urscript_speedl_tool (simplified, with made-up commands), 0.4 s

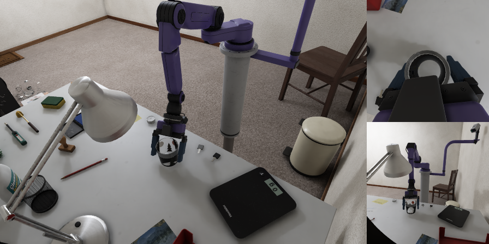R -101 635 530, -21 78 -58, -94 0 34, 94. Camera 674, -4 67 74, 100 6 0

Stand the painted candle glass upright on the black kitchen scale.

speedl(in_tool([0.000, 0.000, 0.000, 0.00, 0.00, 0.00]), a=5)
rq_move(52)
